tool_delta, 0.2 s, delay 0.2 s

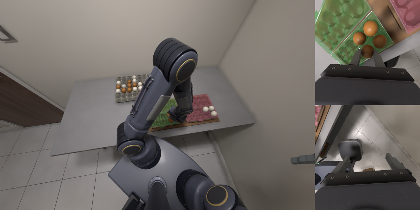R 528 412 -6, 0 100 0, 82 0 -57, 110. L 104 686 312, -19 97 13, 78 23 -58, 37. Base. Head 35 58. Camera 1567, 0 85 53, 100 0 0

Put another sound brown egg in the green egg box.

R500500500500500500500 L500503516499501500506 B500500500 E500500
